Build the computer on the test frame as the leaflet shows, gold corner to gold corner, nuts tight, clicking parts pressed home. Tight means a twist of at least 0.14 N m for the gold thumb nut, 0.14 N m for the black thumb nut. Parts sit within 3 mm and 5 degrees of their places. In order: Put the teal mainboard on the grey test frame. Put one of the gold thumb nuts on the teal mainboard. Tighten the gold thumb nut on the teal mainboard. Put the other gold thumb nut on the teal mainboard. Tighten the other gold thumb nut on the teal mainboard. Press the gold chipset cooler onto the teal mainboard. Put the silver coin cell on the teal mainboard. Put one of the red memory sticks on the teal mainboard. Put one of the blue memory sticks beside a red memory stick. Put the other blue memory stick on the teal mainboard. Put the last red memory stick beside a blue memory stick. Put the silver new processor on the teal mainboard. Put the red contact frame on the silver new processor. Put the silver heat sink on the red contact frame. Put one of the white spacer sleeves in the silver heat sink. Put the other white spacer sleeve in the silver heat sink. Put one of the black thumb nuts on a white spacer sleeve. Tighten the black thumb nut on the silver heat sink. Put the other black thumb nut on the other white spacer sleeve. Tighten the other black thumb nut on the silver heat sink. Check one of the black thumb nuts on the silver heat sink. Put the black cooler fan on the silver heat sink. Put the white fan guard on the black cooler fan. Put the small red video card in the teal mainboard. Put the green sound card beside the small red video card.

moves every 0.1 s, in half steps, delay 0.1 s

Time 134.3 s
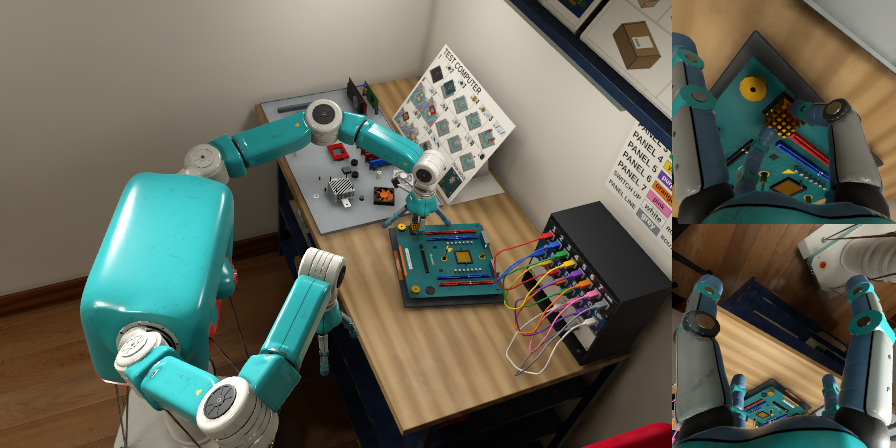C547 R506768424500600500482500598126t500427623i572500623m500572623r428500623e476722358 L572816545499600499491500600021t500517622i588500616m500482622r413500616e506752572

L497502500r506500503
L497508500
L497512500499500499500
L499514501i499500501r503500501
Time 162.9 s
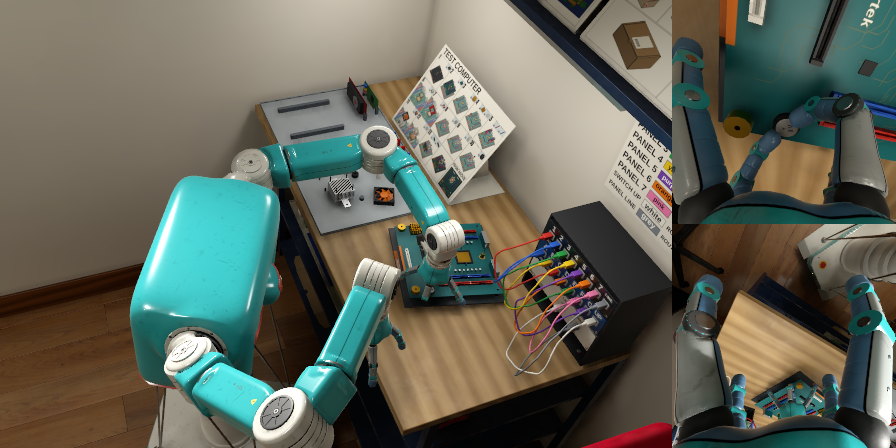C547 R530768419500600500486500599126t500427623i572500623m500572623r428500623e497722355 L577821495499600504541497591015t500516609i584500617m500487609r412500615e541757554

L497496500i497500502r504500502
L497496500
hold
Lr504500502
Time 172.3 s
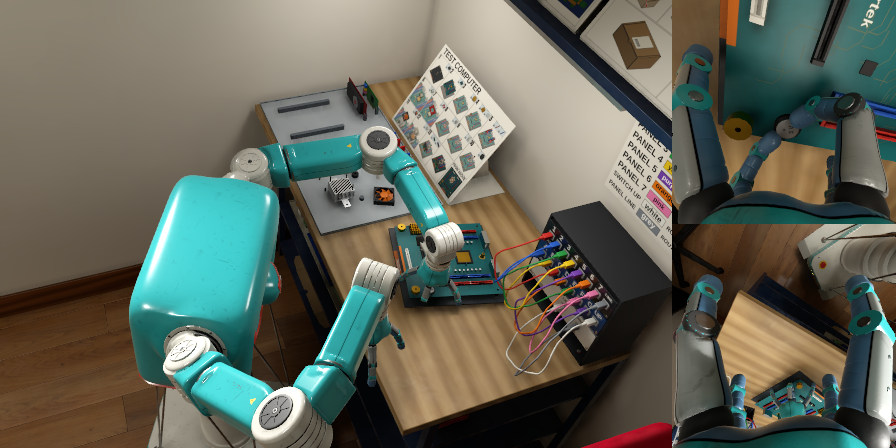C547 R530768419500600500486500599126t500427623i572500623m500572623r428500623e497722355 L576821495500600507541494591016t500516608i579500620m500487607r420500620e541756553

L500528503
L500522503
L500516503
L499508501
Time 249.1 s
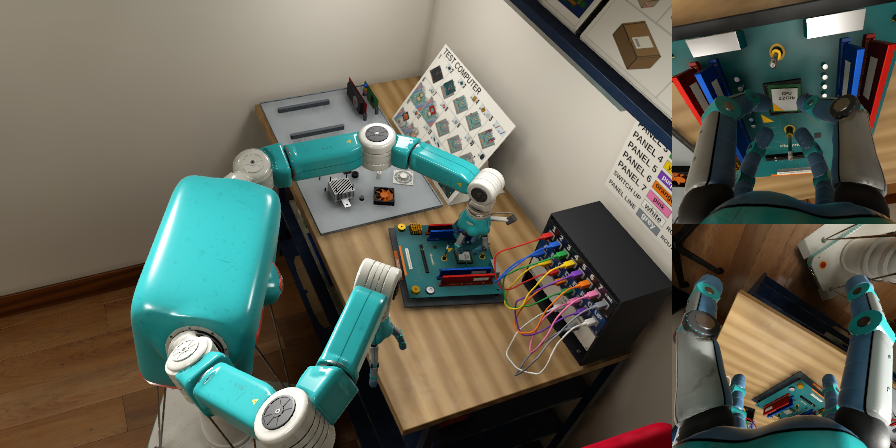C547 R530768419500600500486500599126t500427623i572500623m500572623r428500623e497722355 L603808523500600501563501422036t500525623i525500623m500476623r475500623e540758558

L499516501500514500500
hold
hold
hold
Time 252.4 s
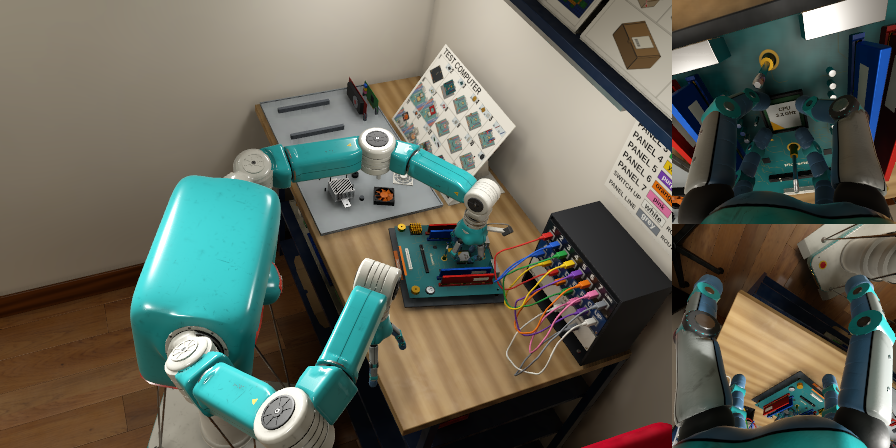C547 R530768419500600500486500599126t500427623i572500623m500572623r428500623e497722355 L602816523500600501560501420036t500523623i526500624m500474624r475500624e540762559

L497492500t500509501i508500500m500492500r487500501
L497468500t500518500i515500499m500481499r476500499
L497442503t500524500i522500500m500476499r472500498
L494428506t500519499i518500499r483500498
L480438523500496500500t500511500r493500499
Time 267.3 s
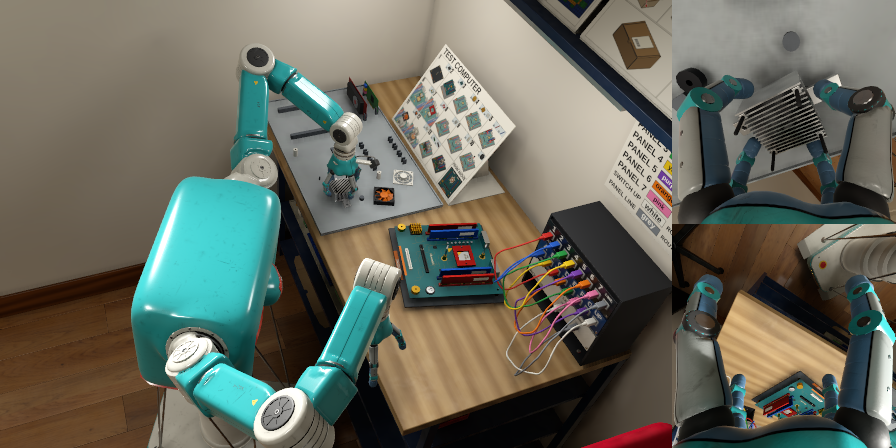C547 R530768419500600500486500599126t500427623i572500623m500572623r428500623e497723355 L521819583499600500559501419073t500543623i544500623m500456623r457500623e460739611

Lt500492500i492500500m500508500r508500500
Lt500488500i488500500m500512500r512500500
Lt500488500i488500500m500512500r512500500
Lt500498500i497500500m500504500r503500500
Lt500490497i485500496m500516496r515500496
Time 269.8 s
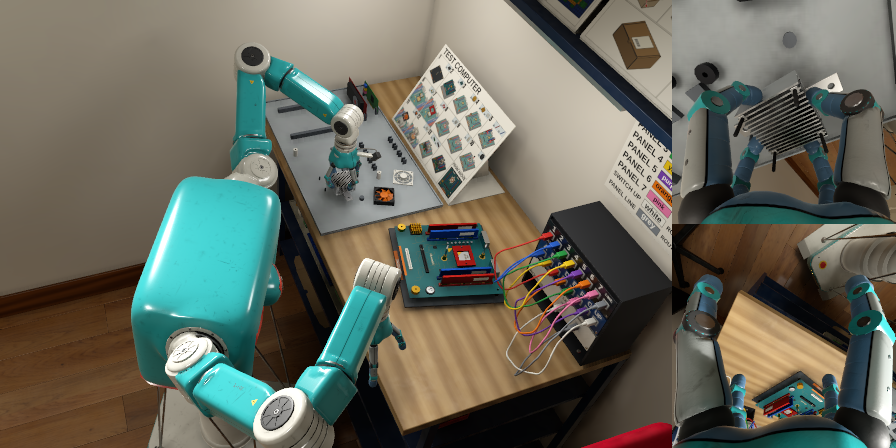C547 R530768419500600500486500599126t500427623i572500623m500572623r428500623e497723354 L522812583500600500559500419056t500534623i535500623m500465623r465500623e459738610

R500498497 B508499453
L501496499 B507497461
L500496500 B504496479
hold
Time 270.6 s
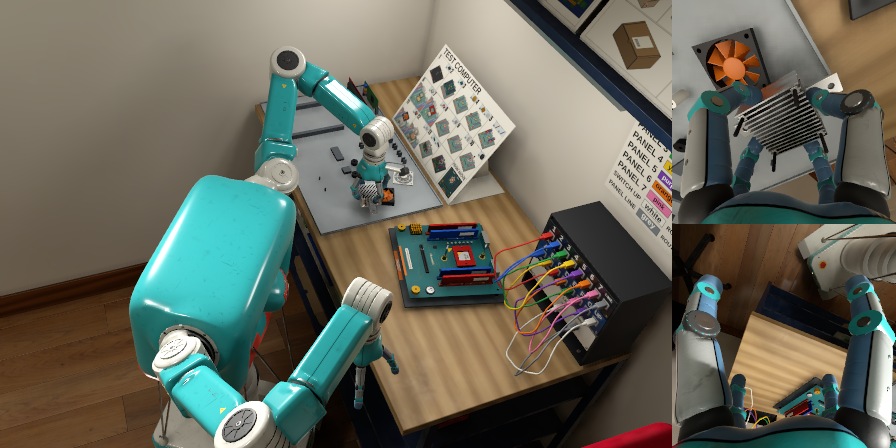C547 R526768408500600500500500600126t500427623i572500623m500572623r428500623e484723349 L540812572500600500547501412056t500534623i535500623m500465623r465500623e481738608

R499498501
R499498501 L499496499
hold
hold
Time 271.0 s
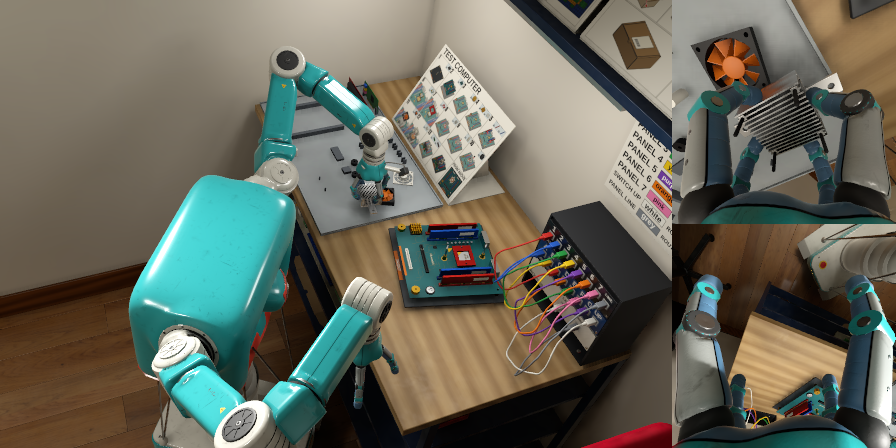C547 R526768408500600500500500600126t500427623i572500623m500572623r428500623e484723349 L540812572500600500547501412056t500534623i535500623m500465623r465500623e481738608

L504474496500496500500 B500500500
L514454486500490500500
L538454467500474500500
L565464449500456500500
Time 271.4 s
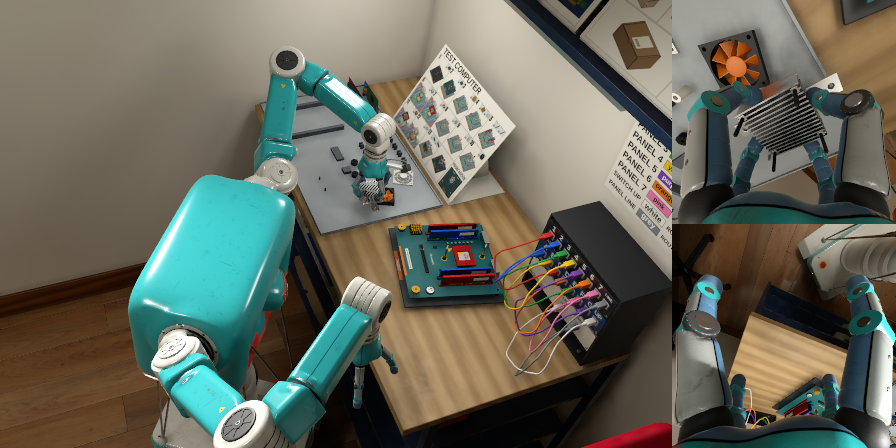C547 R525768408500600500500500600126t500427623i572500623m500572623r428500623e483723349 L541807571500600501550501413056t500534623i535500623m500465623r465500623e482738608

L579472437500448500500
L580472433500444500500
L582472432499442499500
L582472432499442499500
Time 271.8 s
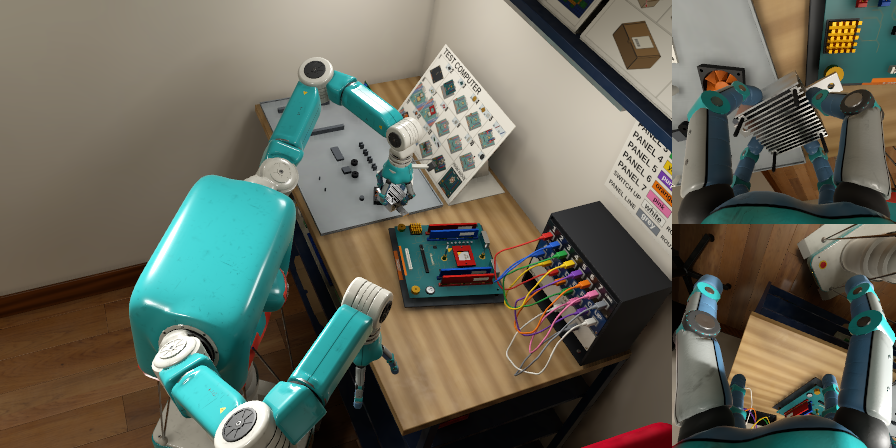C547 R526768408500600500500500600126t500427623i572500623m500572623r428500623e484723349 L558801558499600501578501438056t500534623i535500623m500465623r465500623e504745606

L582472432500444500500e600524447
L580472433500444500500e594516436
L580472433501442499500e584508429
L580474433501442499500
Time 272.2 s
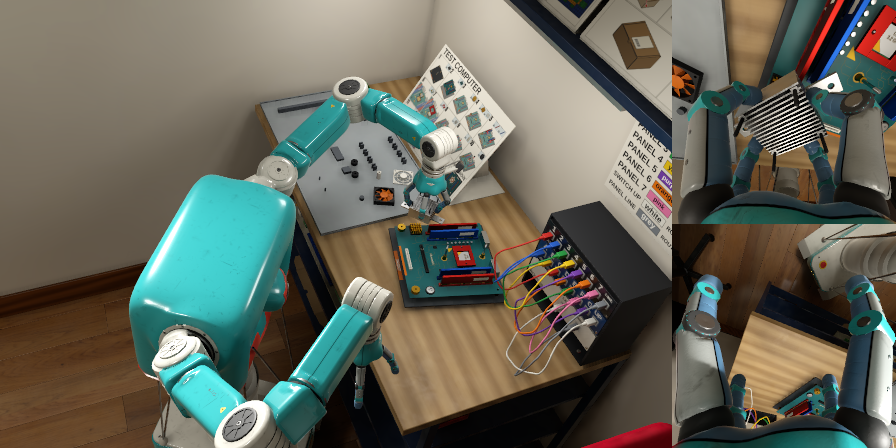C547 R526768408500600500500500600126t500427623i572500623m500572623r428500623e484722349 L577795543499600500597501477056t500534623i535500623m500465623r465500623e527751594

L582472434501444499500
L577478436500446500500
L565498446499454499500
L551522457500464497500
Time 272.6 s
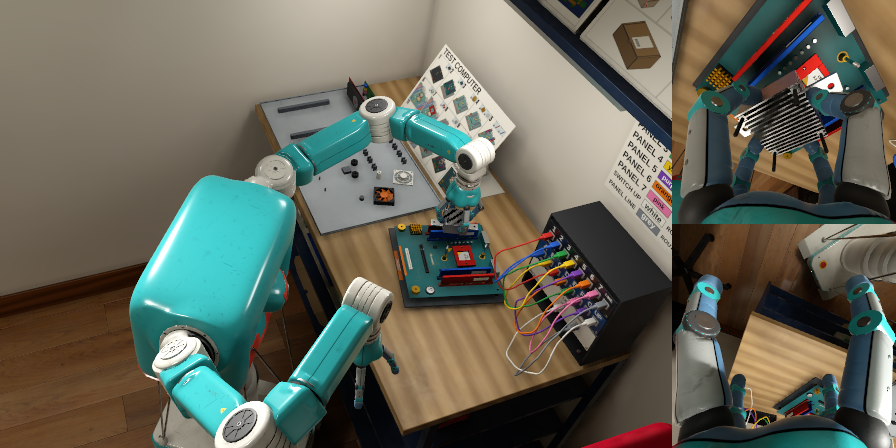C547 R526768408500600500500500600126t500427623i572500623m500572623r428500623e484723349 L595791529499600501598501520056t500534623i535500623m500465623r465500623e543752576

L528534477501478499500
L508536494
L499522501499500499500
hold
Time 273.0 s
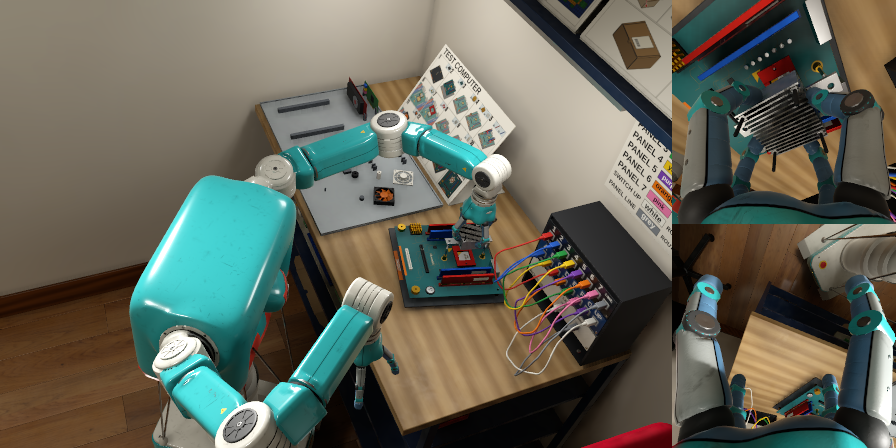C547 R526768408500600500500500600126t500427623i572500623m500572623r428500623e484723349 L603798523499600501593501537056t500534623i535500623m500465623r465500623e548755568

hold
hold
hold
hold
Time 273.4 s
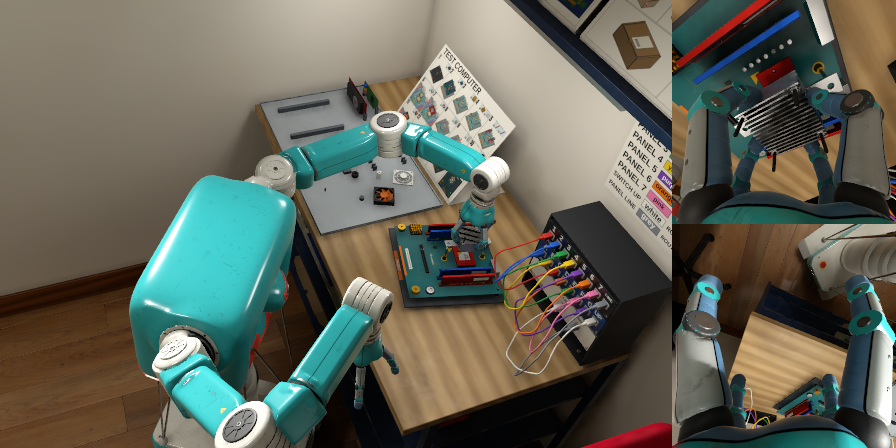C547 R526768408500600500500500600126t500427623i572500623m500572623r428500623e484723349 L602799523499600501593500537056t500534623i535500623m500465623r465500623e548756569

hold
L496494501
hold
hold
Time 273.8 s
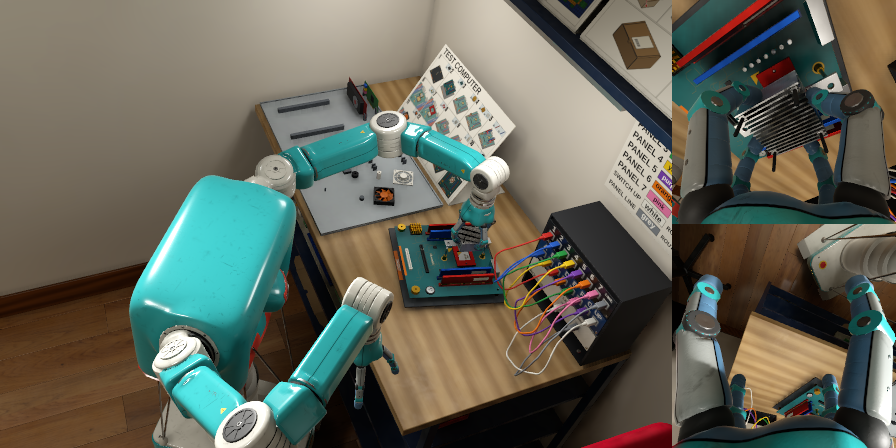C547 R526768408500600500500500600126t500427623i572500623m500572623r428500623e484723349 L602799523499600501593500537056t500534623i535500623m500465623r465500623e548756569

hold
L500504500500504500500
L500514500501508499500
L500516500
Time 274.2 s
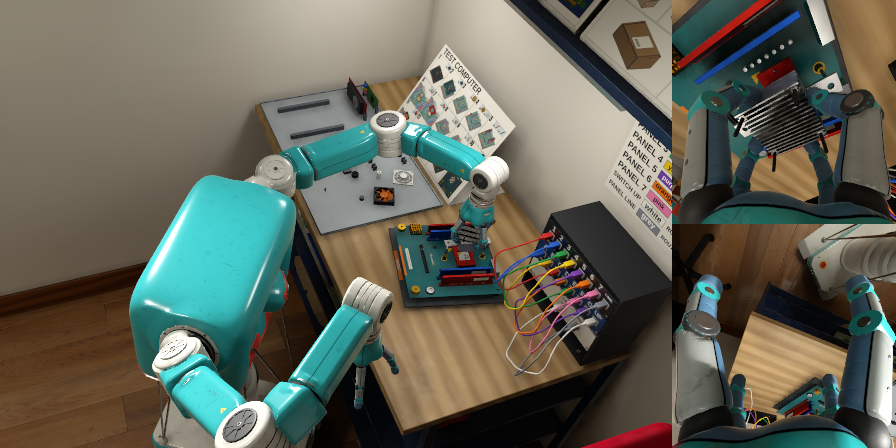C547 R526768408500600500500500600126t500427623i572500623m500572623r428500623e484723349 L602799523499600501593500536056t500534623i535500623m500465623r465500623e548756569

L499514501
hold
hold
hold
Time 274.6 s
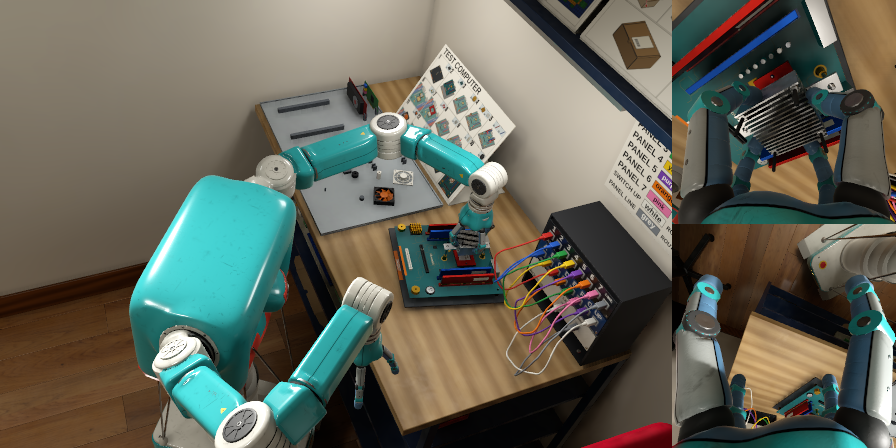C547 R526768408500600500500500600126t500427623i572500623m500572623r428500623e484723349 L602803523500600501594500533056t500534623i535500623m500465623r465500623e548758569

L497514500
L500532500
L500536500
L497528500
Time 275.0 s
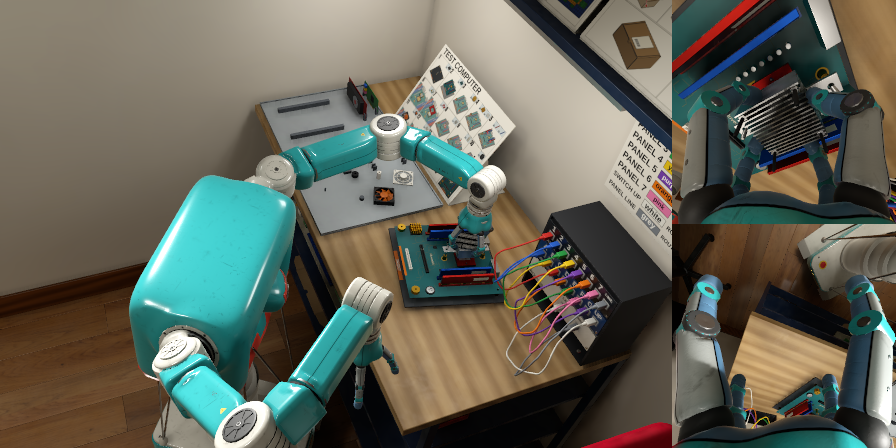C547 R526768408500600500500500600126t500427623i572500623m500572623r428500623e484723349 L603807523500600501594500533056t500534623i535500623m500465623r465500623e548759570

L497512500
hold
hold
L499500501t500484494i476500491m500524491r523500492
Lt500494498i492500498m500509498r508500498
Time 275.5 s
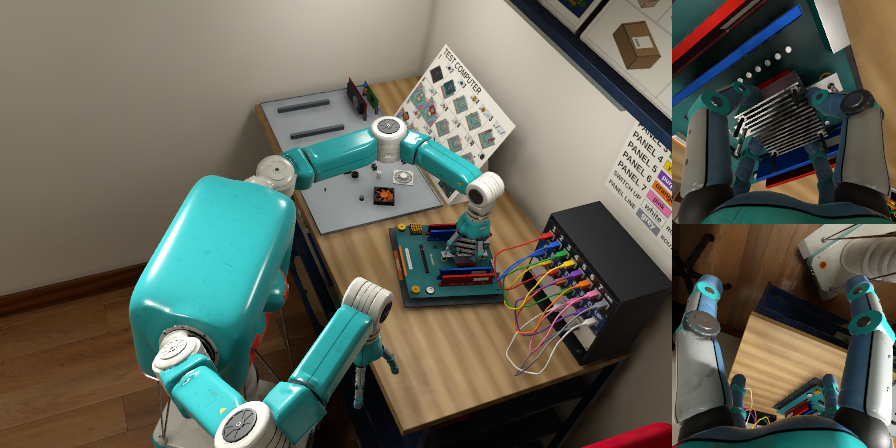C547 R526768408500600500500500600126t500427623i572500623m500572623r428500623e484723349 L602811523500600501594500533056t500534622i535500623m500465623r465500623e548761570

Lt500501500i501500500m500499500r499500500
Lt500502500i502500500m500498500r498500500
Lt500503500i503500500m500497500r497500500
Lt500504500i504500500m500497500r497500500
Lt500504500i504500500m500496500r496500500
Lm500497500
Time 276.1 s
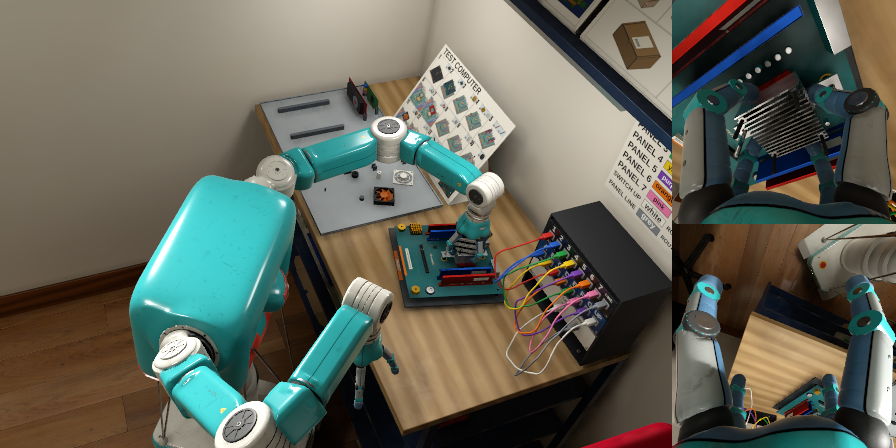C547 R526768408500600500500500600126t500427623i572500623m500572623r428500623e484723349 L603811523500600501594500533064t500538622i538500623m500461623r461500623e548761570

hold
Lt500501501
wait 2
L497480500
L497464500
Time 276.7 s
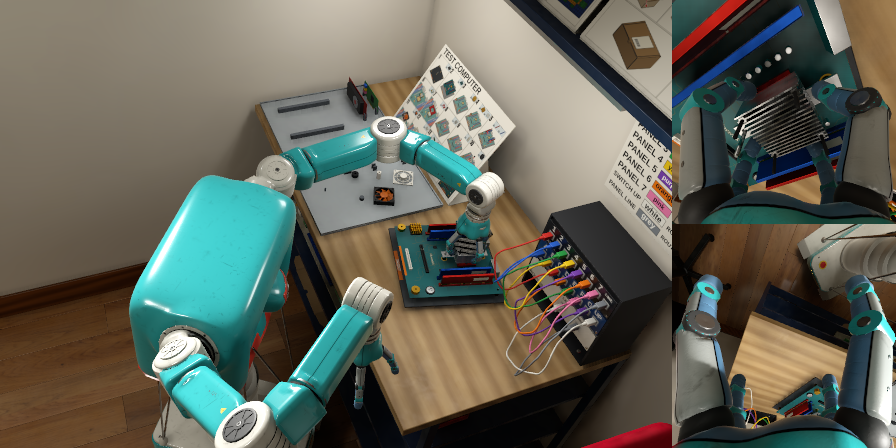C547 R526768408500600500500500600126t500427623i572500623m500572623r428500623e484723349 L602811523500600501594500533069t500541623i541500623m500458623r459500623e548761570

L499460499
L500464500
L499478501
hold
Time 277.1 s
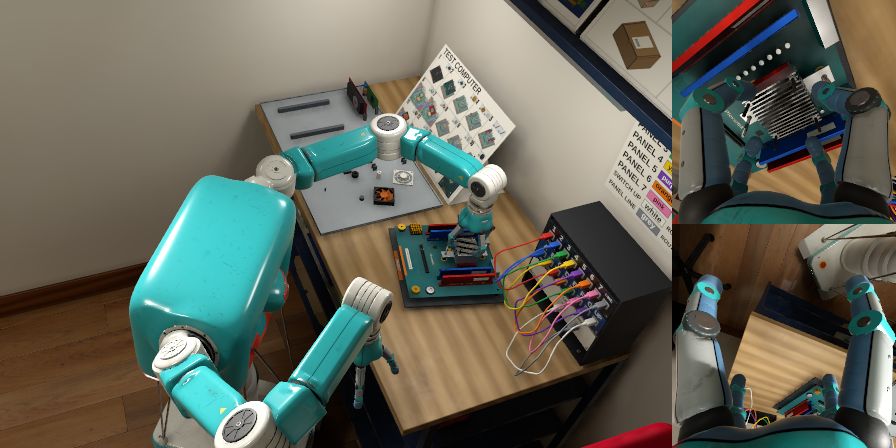C547 R526768408500600500500500600126t500427623i572500623m500572623r428500623e484723349 L603804523500600501594500533069t500541623i541500623m500458623r459500623e548758569

hold
hold
Lt500502500i504500501m500498501r497500501
Lt500510502i517500502m500491502r483500502
Lt500517502i532500499m500480502r468500499
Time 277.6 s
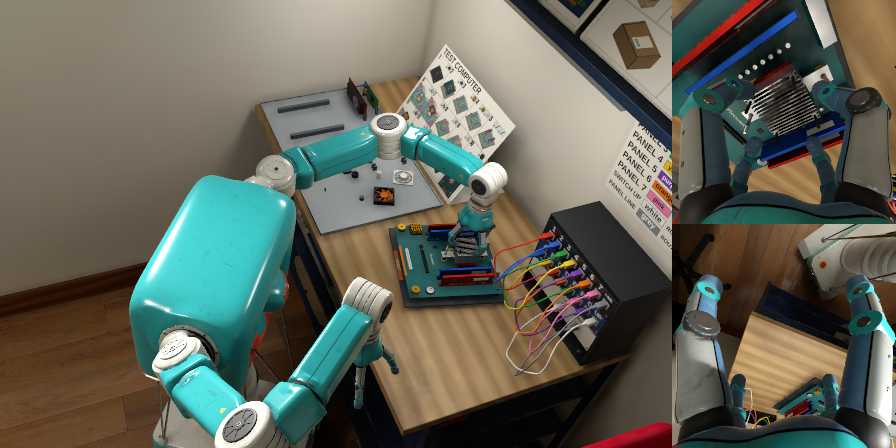C547 R526768408500600500500500600126t500427623i572500623m500572623r428500623e484723349 L602803523500600501594500533072t500543624i543500623m500457623r457500623e548758569

Lt500524500i546500487m500474500r454500487
Lt500521498i534500488m500478498r467500488
Lt500514498i523500487r477500487
Li511500492
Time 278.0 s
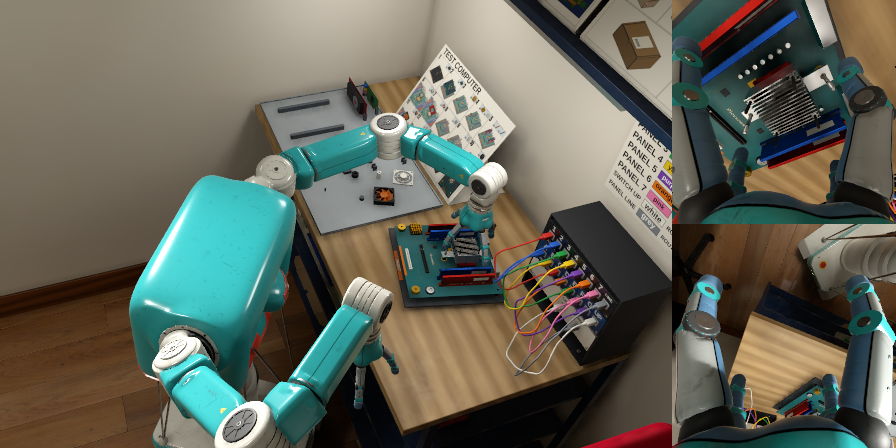C547 R526768408500600500500500600126t500427623i572500623m500572623r428500623e484723349 L602803523500600501594500533125t500569624i589500614m500430624r412500615e548758569

hold
Lr497500498
L497484500t500491500m500508500
L497462500t500488500m500512500
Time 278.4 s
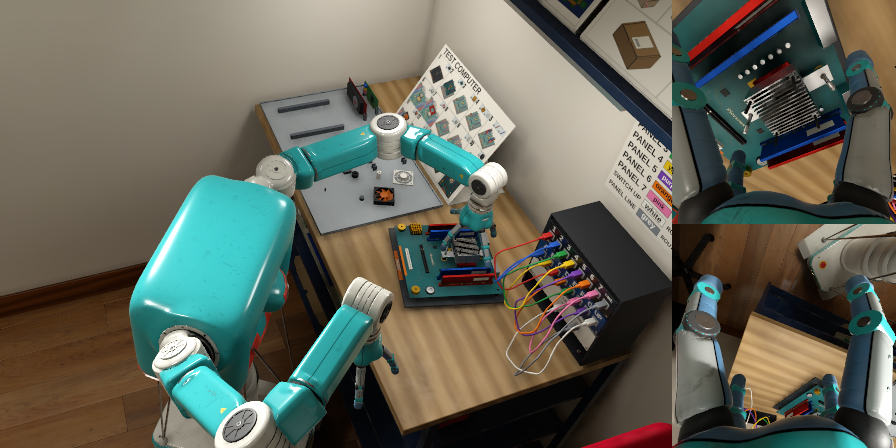C547 R526768408500600500500500600126t500427623i572500623m500572623r428500623e484723349 L602803523500600501594500533126t500572624i596500609m500428623r404500609e548758569

L493446510500504500500t500489499m500511499
L483442526500512500500t500492499m500510499
L466458551500522500500t500494500m500511500
L450492577499532501500t500495500m500513500
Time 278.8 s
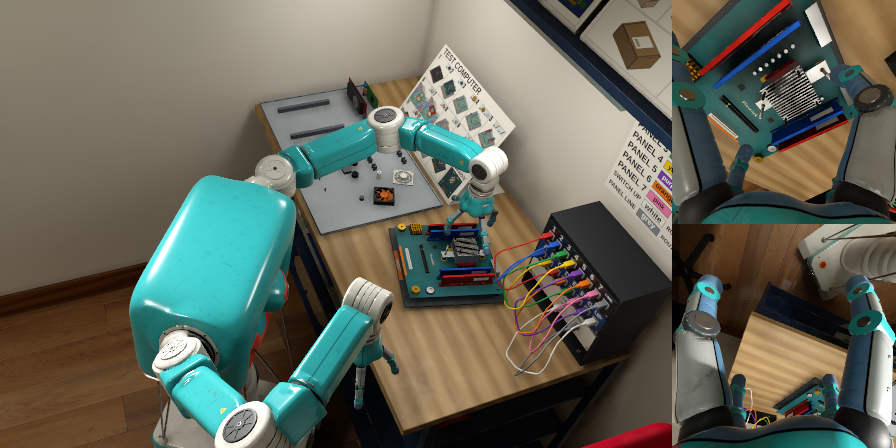C547 R526768408500600500500500600126t500427623i572500623m500572623r428500623e484723349 L600792527500600501596500527102t500558623i596500609m500443623r405500609e547754571

L438516594499536501500t500495500m500513500
L436524597500538500500t500493500m500512500
L437522595500540500500t500492500m500512500
L437522595500540500500t500492500m500512500
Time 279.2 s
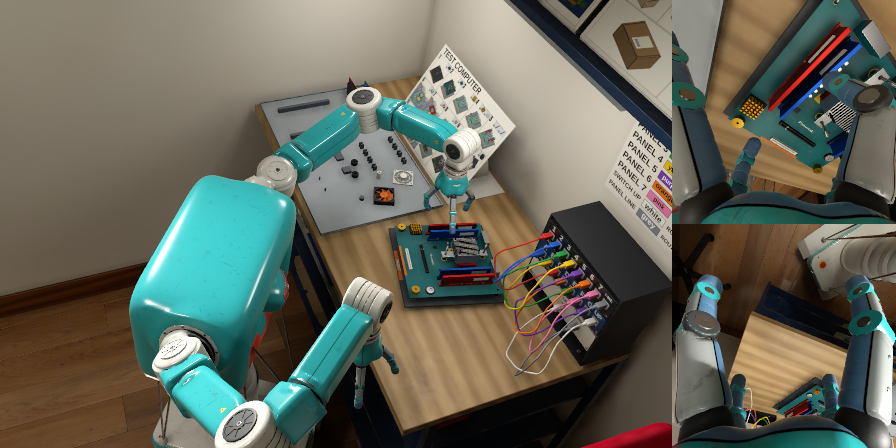C547 R526768408500600500500500600126t500427623i572500623m500572623r428500623e484723349 L587796547500600501600500499080t500551623i596500608m500458623r405500610e533753589

L437524595500540500500t500492500m500512500
L437524595500540500500t500492500m500512500
L437522598500540500500t500489500m500512500
L437522598500540500500t500488500m500511500
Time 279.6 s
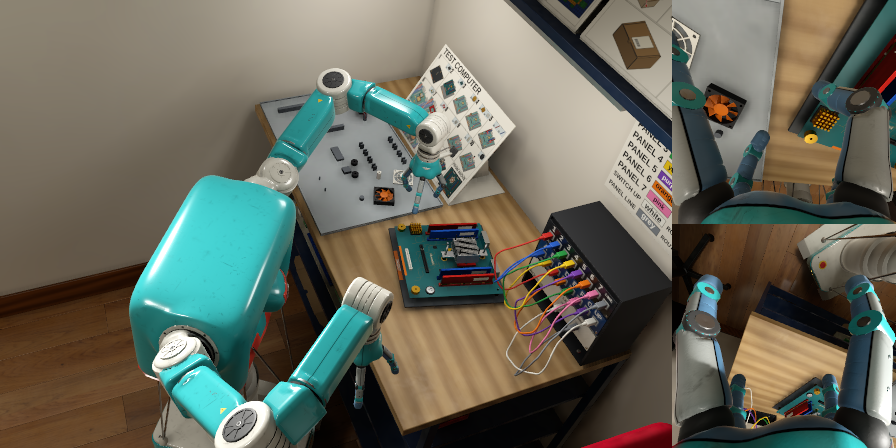C547 R526768408500600500500500600126t500427623i572500623m500572623r428500623e484723349 L573802568500600500595500469055t500540623i596500608m500472623r405500610e513750603

L437524595500540500500t500488500m500505500
L437524595501540501500t500487500m500505500
L438522594501540501500t500492500m500502500
L441522591500538500500t500494498i499500501m500512496r500500499e434476502
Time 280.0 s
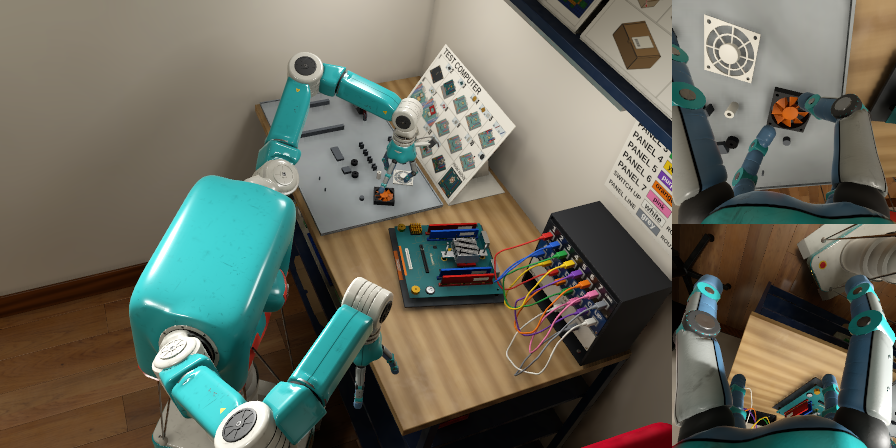C547 R526768408500600500500500600126t500427623i572500623m500572623r428500623e484723349 L559808589500600500581501442032t500525624i596500608m500480623r405500610e493741608

L452524574500530500500t500496500i500500499m500501500r499500499
L469528548500520500500t500494498i499500500m500507497r499500499
L483524526500510500500t500488495i498500502m500514493r501500500
Lt500499500i502500498m500496501r497500497
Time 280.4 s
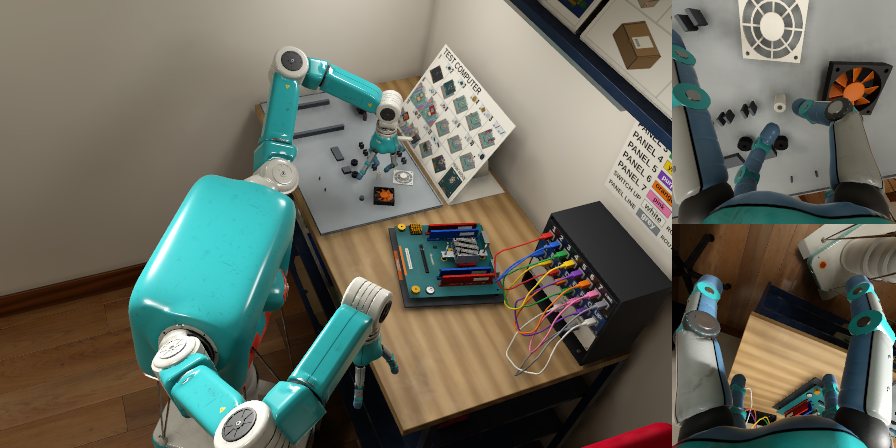C547 R526768408500600500500500600126t500427623i572500623m500572623r428500623e484723349 L550814602500600500569500427018t500518622i594500611m500486621r406500611e482737608

Lt500503502r497500497
Lr498500498
Li503500497r498500498
Li502500498r498500498
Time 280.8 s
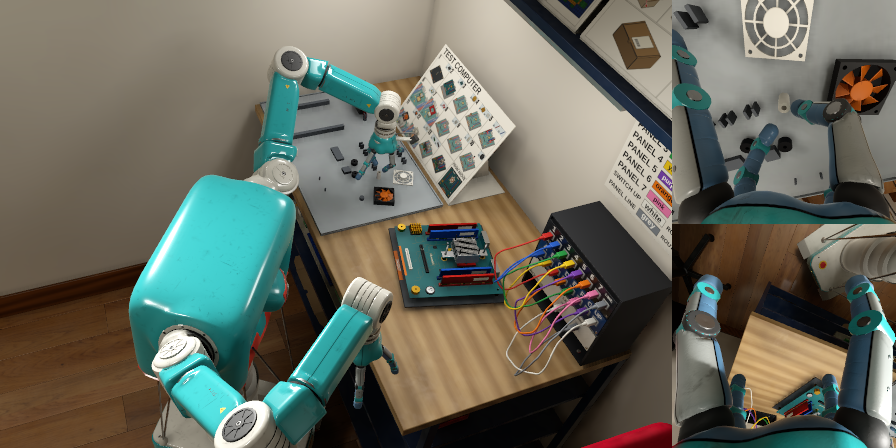C547 R526768408500600500500500600126t500427623i572500623m500572623r428500623e484723349 L549815603500600500568500427022t500518623i594500611m500482622r408500612e481737608

Lr495500496
L500498500
Li502500498r495500495
L500498500r497500498
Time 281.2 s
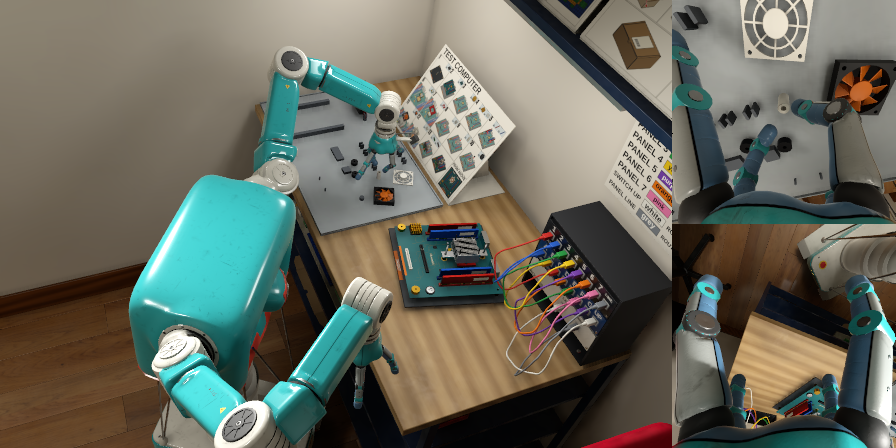C547 R526768408500600500500500600126t500427623i572500623m500572623r428500623e484723349 L550815603500600500568500427024t500518623i593500612m500481623r405500610e482737608

Li502500498r498500498
Li502500498
L500500500i502500498r499500499
L499512501501502501500i502500498
L497522500
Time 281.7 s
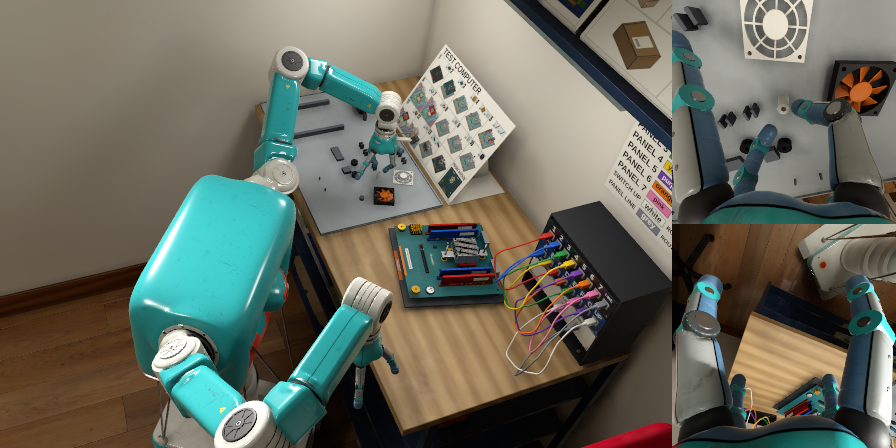C547 R526768408500600500500500600126t500427623i572500623m500572623r428500623e484723349 L550815603500600500568500427024t500518623i591500613m500481623r404500608e482737608

L497522500
L499518501i504500497
hold
L500500500
